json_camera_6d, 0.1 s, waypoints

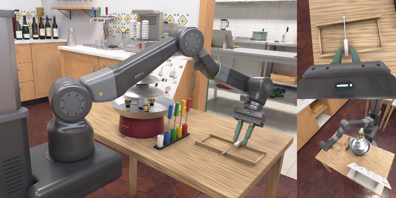R 352 156 1020, -39 91 -11, -71 -23 66, 28. Base. Camera 1219, 3 -96 -29
{"arm": {"position": [0.352, 0.156, 1.020], "rotation": [-0.584, -0.336, -0.739, -0.712, -0.225, 0.665], "gripper": 0.028}, "base": [0.000, 0.000, 0.000]}

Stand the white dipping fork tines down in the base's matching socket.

{"arm": {"position": [0.351, 0.157, 1.021], "rotation": [-0.582, -0.336, -0.740, -0.713, -0.227, 0.664], "gripper": 0.000}, "base": [0.000, 0.000, 0.001]}
